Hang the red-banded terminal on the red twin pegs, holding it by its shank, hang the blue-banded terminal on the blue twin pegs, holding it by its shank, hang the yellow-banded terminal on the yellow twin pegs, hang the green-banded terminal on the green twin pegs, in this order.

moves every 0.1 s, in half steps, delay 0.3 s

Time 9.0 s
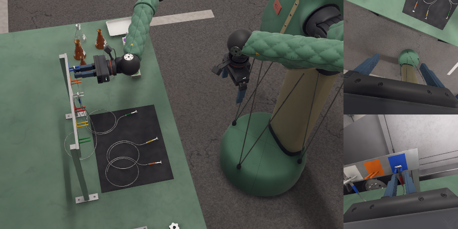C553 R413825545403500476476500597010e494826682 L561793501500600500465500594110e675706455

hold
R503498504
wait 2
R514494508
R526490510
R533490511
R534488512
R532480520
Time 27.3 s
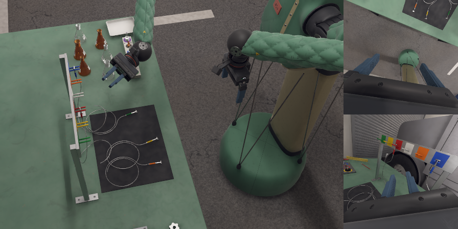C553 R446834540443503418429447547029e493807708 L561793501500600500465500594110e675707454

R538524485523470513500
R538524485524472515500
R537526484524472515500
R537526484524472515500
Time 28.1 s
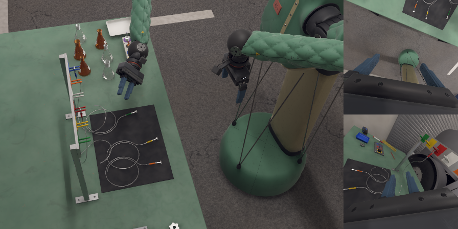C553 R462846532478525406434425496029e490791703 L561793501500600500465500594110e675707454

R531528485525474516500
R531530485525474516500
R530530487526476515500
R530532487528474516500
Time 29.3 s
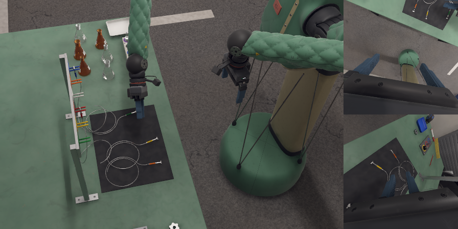C553 R480868522509572431483433428029e491756665 L561793501500600500465500594110e675706455

R521534496530478517500e529486399
R521536496531476515500
R518536496531476515500e517526425
R514536499529478514500e508544440
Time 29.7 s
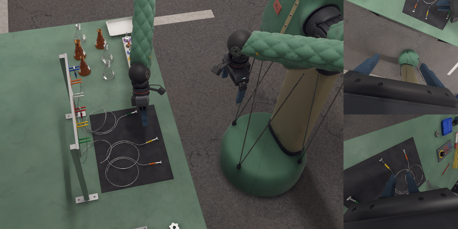C553 R484876520511585449503448414029e496749648 L560793501500600500465500594110e675706455

R512538502530478512500e504556447
R510538503530478512500e501566453
R510538503530478512500e500574454
R507534504527480513500e503568458
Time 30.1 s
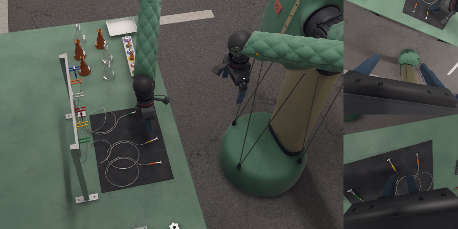C553 R487884519509595471523470408029e500749633 L561793501500600500465500594110e674706455

R504530505524484511500e504562463
R504520505518488508500e503556470
R502512505511492504500e501548478
R500504504505496503500e501534487
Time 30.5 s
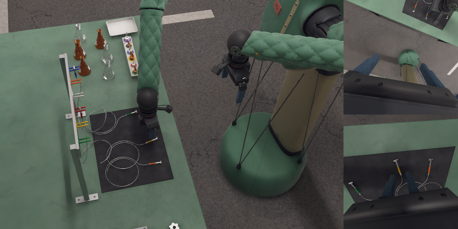C553 R489893519503600492539491408029e501759625 L560793501500600500465500594110e674706455

R500500504502498501500
hold
hold
R505510503e495542497
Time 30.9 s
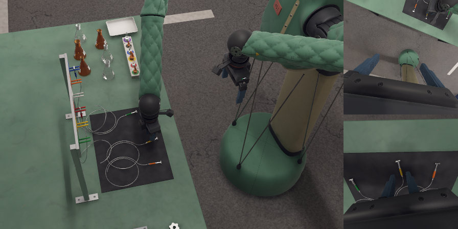C553 R489895519501600500544500410029e501765622 L561793501500600500465500594110e674706455

R509526505499498502500e488566505
R506536506499496502500e488574509
R502536505e490578506
R501528503e496562500
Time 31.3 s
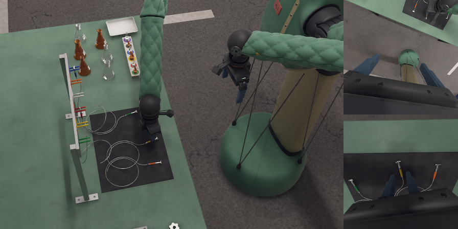C553 R489897520501600500544500410029e501767623 L561793501500600500465500594110e674706455

R503520504
R502506501
R503502502
hold
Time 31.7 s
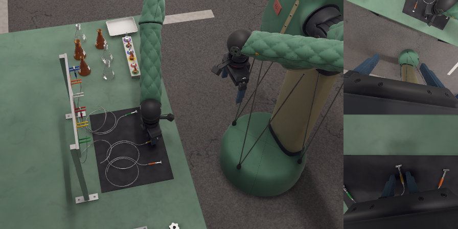C553 R489905520500600500545500411029e498778626 L560793501500600500465500594110e674706455

R501496503500500500472
R501496503
hold
hold
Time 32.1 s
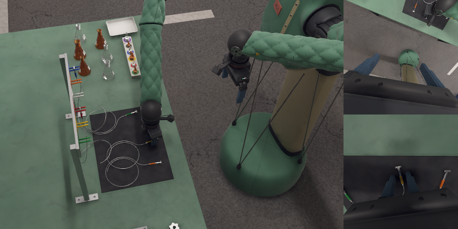C553 R490906520500600500545500411029e498779626 L561793501500600500465500594110e674706455

hold
hold
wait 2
R503482502498500499500
R510466503494502499500
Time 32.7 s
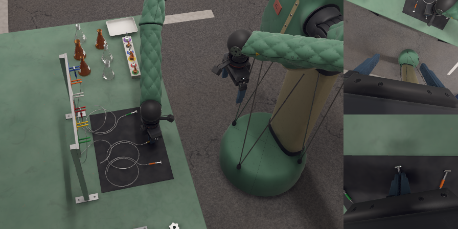C553 R490906520500600500545500411005e498779626 L561793501500600500465500594110e674706455

R520454504484506496500
R532448504475510491500
R533440502470512488500
R530432500467514486500e480492564
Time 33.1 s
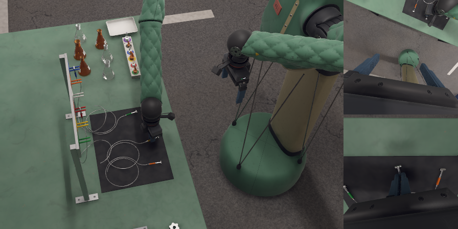C553 R490903520501600498545498411005e498777627 L560793501500600500465500594110e674706455

R523430499467514486500e481498572
R516426495465514485500e482508570
R509428496468514484500
R504426493468514484500
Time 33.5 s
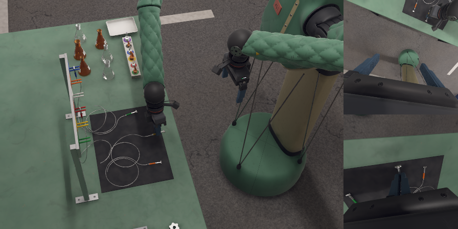C553 R497889520508596475535474410005e493771641 L561793501500600500465500594110e674706455

R499428493466514483500
R498428492465514485500
R496430491467516486500
R494430485468516484500e494538544
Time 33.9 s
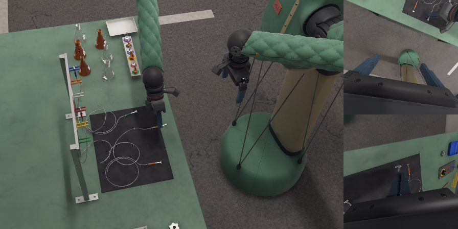C553 R499876518514588455523453415005e490770657 L561793501500600500465500594110e675706455

R494432483469514483500e495544538
R492432482469516483500e496550537
R490436481468516484500e497554530
R489436478466516483500
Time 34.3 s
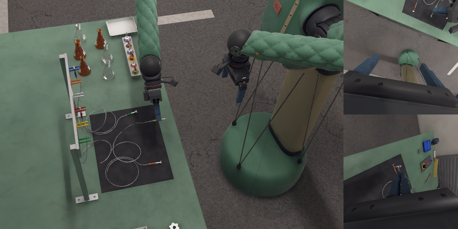C553 R497860515517571431506430429005e488774670 L561793501500600500465500594110e675706455

R488436477468516484500
R490438476469518483500
R489440475469518483500
R490442474469518483500
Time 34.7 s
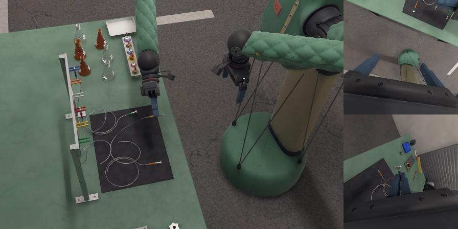C553 R495847510516551415489416447005e487780678 L561793501500600500465500594110e675707455

R489446475470518483500
R489446475470518483500
R487446474470518483500
R489450475470520483500
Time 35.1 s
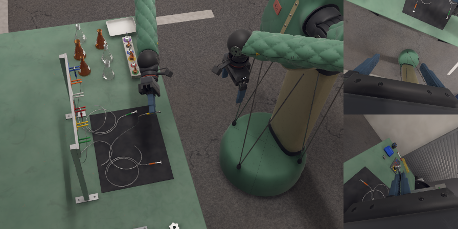C553 R491835504509529405471409469005e487783679 L561793501500600500465500594110e675707455

R489452475471520482500
R486452476471520482500
R482454479470520483500
R482456479472520484500
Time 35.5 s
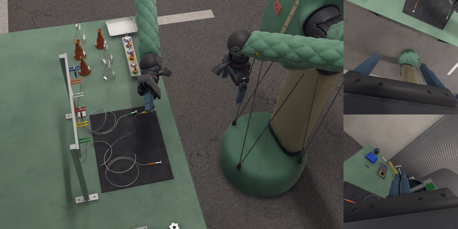C553 R488825498498508400457410494005e487781675 L561793501500600500465500594110e675707455

R481458480472522484500
R481458480470522483500
R480460482470522483500
R478464486472522484500
